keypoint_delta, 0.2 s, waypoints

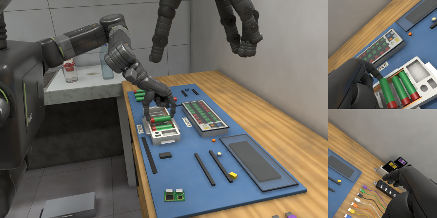R 44 69 342, 0 100 0, 98 0 21, 96, tips 15 -12 123, 21 106 124, 4 106 125, -13 107 122, -28 104 102. L -29 351 729, 0 100 0, -98 0 -21, 41, tips 15 -8 125, 15 -83 125, 6 -45 63, -10 -42 56, -22 -42 51. Base. Camera 407, -2 41 91, 100 5 0

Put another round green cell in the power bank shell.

R500500500500500500500500500t500500500 L498501500516501503487500497t500489500i502510500m500500500r500501501l501501501 B500501500
